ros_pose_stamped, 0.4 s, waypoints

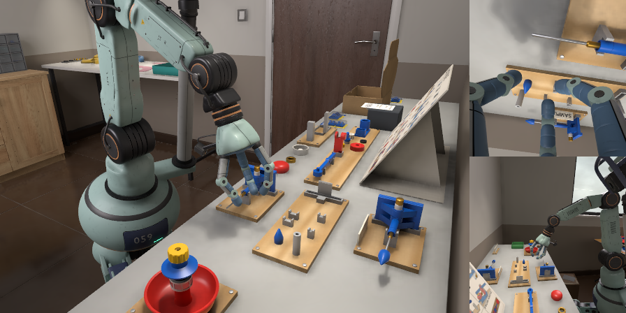R 458 118 864, 37 13 -92, -8 99 11, 39, tips 0 -44 147, 16 9 146, -16 10 146. Base. Camera 963 -249 1202, -78 50 -39, 55 84 -2
pose: {position: {x: 0.4575, y: 0.1182, z: 0.8640}, orientation: {x: -0.028, y: 0.979, z: 0.061, w: 0.190}}
gripper: {position: 0.0386}
thumb: {thumb_x: 0.0000, thumb_y: -0.0443, thumb_z: 0.1467}
index: {index_x: 0.0163, index_y: 0.0093, index_z: 0.1461}
middle: {middle_x: -0.0161, middle_y: 0.0097, middle_z: 0.1461}
base: {forward: 0.0000, left: 0.0000, turn_left: 0.000}

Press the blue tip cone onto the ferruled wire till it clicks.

pose: {position: {x: 0.5179, y: 0.1131, z: 0.8558}, orientation: {x: 0.114, y: 0.971, z: 0.076, w: 0.198}}
gripper: {position: 0.0279}
thumb: {thumb_x: 0.0000, thumb_y: -0.0250, thumb_z: 0.1467}
index: {index_x: 0.0170, index_y: 0.0095, index_z: 0.1463}
middle: {middle_x: -0.0167, middle_y: 0.0102, middle_z: 0.1463}
